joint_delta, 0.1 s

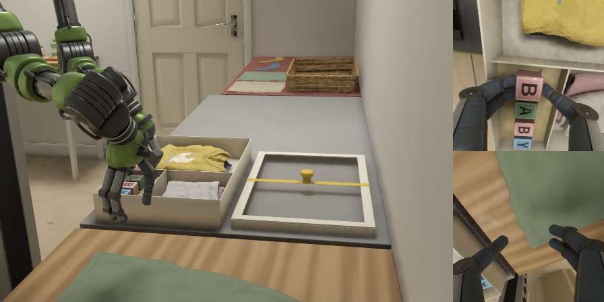R joints 35 39 50 39 -99 78, 605 -505 140, 0 0 -100, -34 -94 0, 61, tips 0 -39 145, 12 38 146, -12 39 146. L joints -49 16 76 -32 -68 -124, 472 -143 73, 0 0 -100, 100 3 0, 33, tips 0 26 145, 12 -24 146, -12 -24 145. Torso joints 729. Base. Camera 1002 -1363 560, -22 92 -32, 97 23 -3

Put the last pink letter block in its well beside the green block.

R500502496500501499501t500500500i500500500m500500500 L500503483497510508485t500488496i500509497m500510497 B500500500
